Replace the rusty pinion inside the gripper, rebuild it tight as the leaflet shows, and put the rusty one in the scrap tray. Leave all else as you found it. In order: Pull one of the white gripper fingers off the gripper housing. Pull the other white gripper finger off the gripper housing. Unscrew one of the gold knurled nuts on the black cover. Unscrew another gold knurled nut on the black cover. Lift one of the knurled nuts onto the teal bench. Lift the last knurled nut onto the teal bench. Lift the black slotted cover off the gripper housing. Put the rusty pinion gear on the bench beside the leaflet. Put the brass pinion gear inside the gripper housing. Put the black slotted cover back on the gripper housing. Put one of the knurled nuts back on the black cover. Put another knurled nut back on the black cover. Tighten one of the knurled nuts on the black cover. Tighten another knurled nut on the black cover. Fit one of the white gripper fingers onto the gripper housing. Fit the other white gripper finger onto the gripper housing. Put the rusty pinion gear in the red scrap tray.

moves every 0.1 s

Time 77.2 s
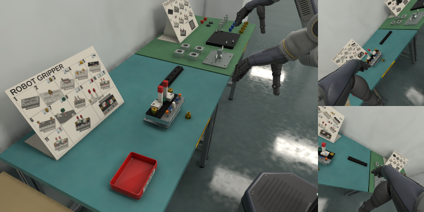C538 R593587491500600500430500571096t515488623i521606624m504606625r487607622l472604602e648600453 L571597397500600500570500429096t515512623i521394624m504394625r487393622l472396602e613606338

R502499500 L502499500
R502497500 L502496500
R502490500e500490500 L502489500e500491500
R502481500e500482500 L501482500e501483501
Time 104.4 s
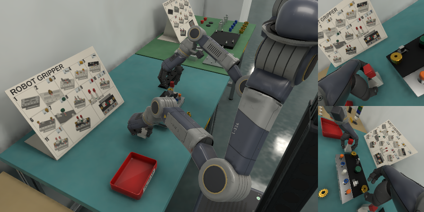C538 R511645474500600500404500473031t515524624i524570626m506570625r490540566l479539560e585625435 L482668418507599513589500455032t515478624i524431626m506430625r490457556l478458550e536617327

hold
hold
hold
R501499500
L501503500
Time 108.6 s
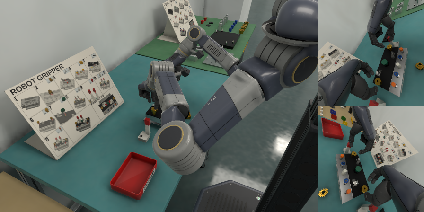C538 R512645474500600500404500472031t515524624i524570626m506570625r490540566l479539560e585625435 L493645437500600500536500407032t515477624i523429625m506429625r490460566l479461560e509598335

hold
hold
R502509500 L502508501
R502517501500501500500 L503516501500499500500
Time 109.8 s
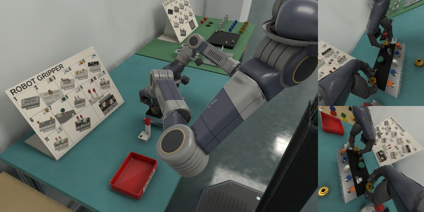C538 R512653474500600500404500473024t515527624i524566626m506567625r490540566l479539560e589627436 L493653438500600500535500406024t515473624i524434625m506433625r490460566l479461560e511601335

Rt500504500i500494500m500495500 Lt500495500i500504500m500504500
Ri500494500m500495500 Lt500501500i500504500m500504500
Rt500503500i500499499m500495500 Lt500501499i500504500m500504500
Rt500501500i500497499m500499500 Li499500500m500504500
Rt501512497i499492498m500495498r500500498l500500499 Li500499500m500505500
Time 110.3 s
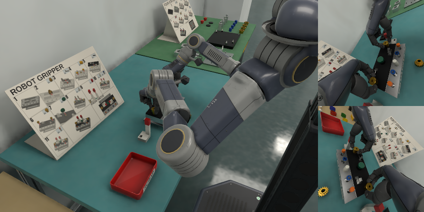C538 R512653474500600500404500473019t515529624i524564626m507563626r490540566l479539560e589627436 L493653438500600500535500406021t515473624i524437625m506437625r490460566l479461560e511601335

Rt502522492i498486496m499490495r500500497l501500497 Lt500493499i499503499m500502499r500500499l500500499
Lt501482496i499509498m499506497r500500497l501500497
Rt502521493i497486496m499490496r500500497l501501497 Lt503474491i498514495m499511494
Rr500500497 Lt502480494i499510497m499509496r500500497l501499497
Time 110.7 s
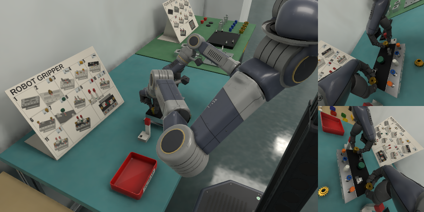C538 R512653474500600500404500473016t515531624i524562626m506562625r491540563l479539557e589627436 L493653438500600500535500406017t515470624i524438625m506438625r490460564l479461558e511601335

Rl500500498 Lt502480494i498511497m500510496r500500497l501500497
Rr500500497l500500498 Lr500500497
Lt502480493i498511496r500500497l500500498
Ri498486495r499500497l500501498 Lr500500497l500500498
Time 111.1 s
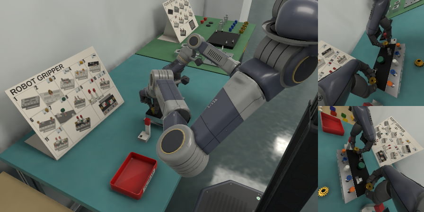C538 R512653474500600500404500473016t515531624i524562626m506562625r491540559l479540554e589627436 L493653438500600500535500406016t515470624i524439625m506438625r490460560l479460554e511601335

R502500501
Lr500499498l500499498
Rr500501499l500501498
Rt503524491i497485494m500489495
Rt503527490i497484494m500488495 Lr499499499l500499499
R502500501500498500500t501514496i498492497m500494497 L502499500500499500500t502481494i498510497
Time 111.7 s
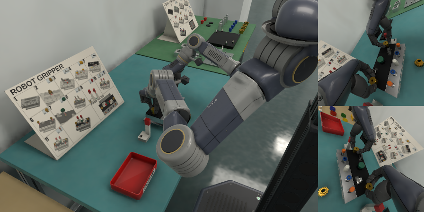C538 R512653474500600500404500472015t515531624i525561626m506561625r490541557l478542551e589627436 L493653438500600500535500406016t515470624i524439625m506438625r490459557l478459552e511601335

R502500501500496500500t500499500i499500500m499500500r500499500l500499501 L502499500500497500500t502482494m499508497r500499499l500499499
R503500500500487500500t499500500 L502499500499488500500t502483495r500499499
R502500500500472500500t500501500i500499500m500499500l500500501 L502499500499473500500t502484495i498509497m500508497
R502500501500461500500i499495499m501499500r500500509l501498508e466490519 L502500500500461500500i498510497r500499499
